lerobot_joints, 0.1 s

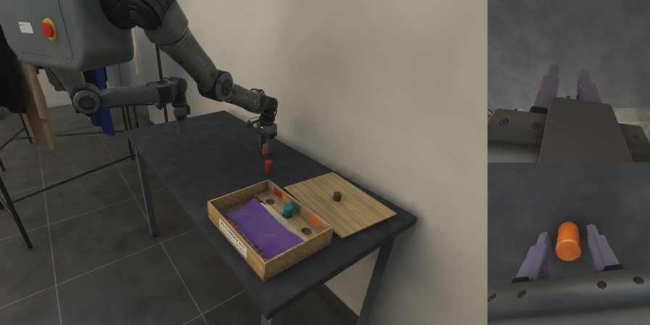R joints 39 3 9 32 9 -70 12, 600 -323 793, 0 0 -100, 49 87 0, 48. L joints 13 -3 -39 83 35 -95 -42, 450 39 868, 4 4 -100, -70 -71 -6, 28. Torso joints 556. Base. Camera -553 -801 1402, 78 40 -48, 46 -89 1
{"right_j1.pos": 38.7, "right_j2.pos": 3.1, "right_j3.pos": 8.9, "right_j4.pos": 31.5, "right_j5.pos": 8.7, "right_j6.pos": -69.9, "right_j7.pos": 12.5, "right_grip.pos": 51, "left_j1.pos": 13.0, "left_j2.pos": -2.7, "left_j3.pos": -38.5, "left_j4.pos": 82.7, "left_j5.pos": 35.2, "left_j6.pos": -95.0, "left_j7.pos": -41.5, "left_grip.pos": 30, "t1.pos": 555.7, "forward.pos": 0.0, "left.pos": 0.0, "turn_left.pos": 0.0}

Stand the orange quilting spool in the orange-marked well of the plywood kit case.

{"right_j1.pos": 38.7, "right_j2.pos": 3.1, "right_j3.pos": 8.9, "right_j4.pos": 31.5, "right_j5.pos": 8.7, "right_j6.pos": -69.9, "right_j7.pos": 12.5, "right_grip.pos": 48, "left_j1.pos": 13.0, "left_j2.pos": -2.7, "left_j3.pos": -38.5, "left_j4.pos": 82.7, "left_j5.pos": 35.2, "left_j6.pos": -95.0, "left_j7.pos": -41.5, "left_grip.pos": 30, "t1.pos": 555.7, "forward.pos": 0.0, "left.pos": 0.0, "turn_left.pos": 0.0}
